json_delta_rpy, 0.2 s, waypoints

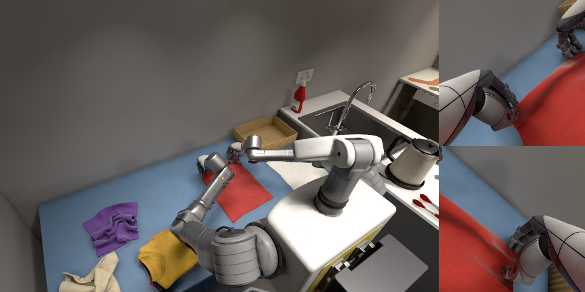R 751 -247 18, 4 1 -100, 99 15 4, 34, tips 15 27 133, 24 77 135, 6 77 135, -12 77 132. L 713 -41 57, 10 -1 -100, -99 7 -10, 0, tips 18 -46 131, 24 -63 135, 6 -62 134, -12 -58 131. Base. Camera -120 446 1081, 63 -42 -66, -52 -85 5

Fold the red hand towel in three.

{"right": {"position": {"x": -0.1, "y": -0.2, "z": -2.1}, "rotation": {"roll": -0.1, "pitch": 0.0, "yaw": 0.0}, "grip": 0.02, "thumb": {"thumb_x": 2.1, "thumb_y": 24.9, "thumb_z": -6.7}, "index": {"index_x": -0.5, "index_y": -15.0, "index_z": -3.1}, "middle": {"middle_x": 0.0, "middle_y": -8.3, "middle_z": -2.1}, "ring": {"ring_x": 0.0, "ring_y": -5.0, "ring_z": 0.0}}, "left": {"position": {"x": 0.5, "y": -0.5, "z": 0.5}, "thumb": {"thumb_x": 1.0, "thumb_y": -15.8, "thumb_z": -7.0}, "index": {"index_x": -1.2, "index_y": 12.2, "index_z": -4.4}, "middle": {"middle_x": 0.3, "middle_y": 4.6, "middle_z": -2.2}, "ring": {"ring_x": 0.0, "ring_y": 0.1, "ring_z": 0.0}}, "base": {"forward": -0.4, "left": 0.0, "turn_left": 0.0}}
